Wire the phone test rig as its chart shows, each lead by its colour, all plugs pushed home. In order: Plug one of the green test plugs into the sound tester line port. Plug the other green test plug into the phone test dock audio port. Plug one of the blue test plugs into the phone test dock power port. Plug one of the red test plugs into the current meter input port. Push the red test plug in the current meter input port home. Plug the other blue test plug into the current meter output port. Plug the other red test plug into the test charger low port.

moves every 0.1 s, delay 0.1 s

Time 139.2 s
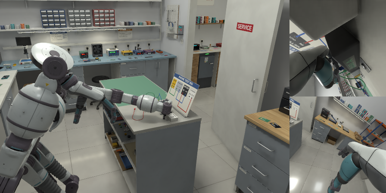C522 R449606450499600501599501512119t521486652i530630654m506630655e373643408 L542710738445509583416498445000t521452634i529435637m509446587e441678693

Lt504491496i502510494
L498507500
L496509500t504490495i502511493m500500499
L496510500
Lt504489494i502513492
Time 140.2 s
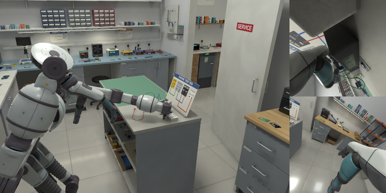C522 R449606450499600501599501512119t521486652i530630654m506630655e373643408 L541710738445509583417500445000t522452634i530434637m509446585e440679694

L499511499499500502500t503486492i501516490
L498512499498500502500
L498512499t505485491i503517489m500500499
L499513500498501502500
hold
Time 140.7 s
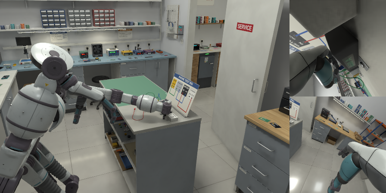C522 R449606450499600501599500512119t521486652i530630654m506630655e373643408 L541710737445510583417498445000t521452634i527434637m509446583e440679694

Lt505483491i504518488m500499499
hold
Lt505482490i504519487
hold
Lt506482489i505520486m500500499
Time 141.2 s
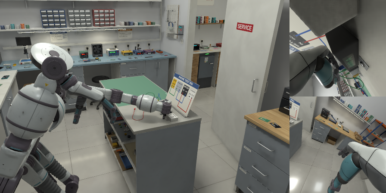C522 R449606450499600501599500512119t521486652i530630654m506630655e373643408 L541711737445511583416498445000t521451634i527434637m509445582e440679694

L499510500
L499508500t506481488i505521485m500500498
L500507501
L501506501t506479487i505522484
L500508501499500501500
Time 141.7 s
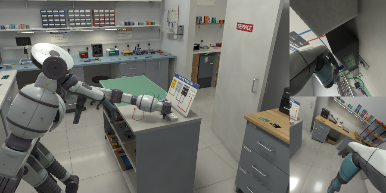C522 R449606450499600501599501512119t521486652i530630654m506630655e373643408 L542711737445511583416497445000t521452634i527434637m509445580e440679694

L499510500
L499512500t506478486i505523483m500500499
L500515500
hold
hold
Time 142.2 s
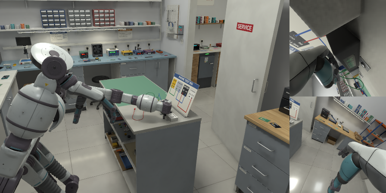C522 R449606450500600501599500512119t521486652i530630654m506630655e373643408 L542712737445512583417497445000t521451634i528434637m509445579e440679693

hold
hold
L499506501t507478486
L499502501t506485490i504515488m500500502
L500501501t504500497i500499496m500501508
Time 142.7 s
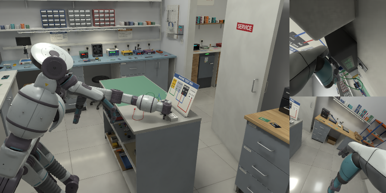C522 R449606450499600501599500512119t521486652i530630654m506630655e373643408 L542712737445512583416497445000t521452634i528434637m509445579e440679694

L499500499t503511501i499486499m500501511
L493494491t503513502i498484500m500500510
L485488483t501512500i498487501
L467482484t500505499i499496500e477496532
L450481489499500500500t500500499e464496546
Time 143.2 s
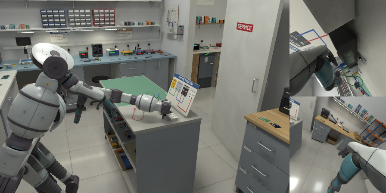C522 R450606450499600501599501512119t521486652i530630654m506630655e373643408 L535707732446512583416496446013t524465633i526419635m509445592e434679702

L444482495497505499500t500499500i500501500e453496553
L446485497494510497500e446495552
L446485499492513496500e439490552
L444485500490516496500e431485552
L443485500489519497500e425481549
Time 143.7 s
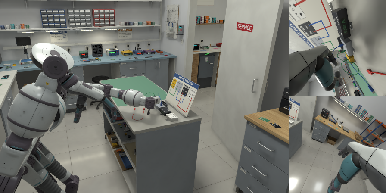C522 R450606450499600501599501512119t521486652i530630654m506630655e373643408 L507699730467524591406496467011t524464633i526419635m509445592e403674730

L444484501489519497500e422477543
L447487502489518498500e423473536
L451488503489517499500e423470529
L455489503489517499500e423463523
L460489503490515500500e429454518
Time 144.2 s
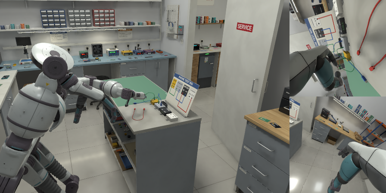C522 R449605450499600501599500512119t521486652i530630654m506630655e373643408 L484693731497541591400497498011t524464633i526419635m509445592e362659749

L465491503491514501500e438445512
L468491503492513501500
L469492503492513501500
L469492503491513501500e448420493
L469492503491513502500e452420486
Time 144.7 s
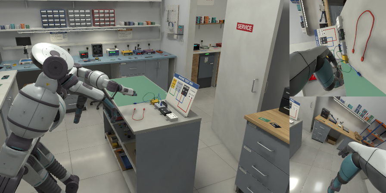C522 R450606450499600501599501512119t521486652i530630654m506630655e373643408 L467689732519553583403497524011t524464633i526419635m509445592e333625751

L468492504491514503500
L465492504491515503500
L462491506490516504500
L460490506490518505500
L457489507489520506500
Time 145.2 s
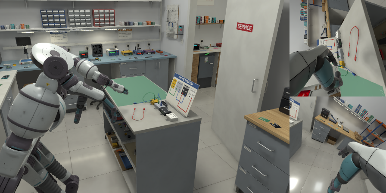C522 R450606450499600501599501512119t521486652i530630654m506630655e373643408 L450685733536565567413497550011t524464633i526420635m509445592e309589736

L454488508489521506500
L453487508489522507500
L453488508490522509500
L453488508491523511500
L453489508491524512500
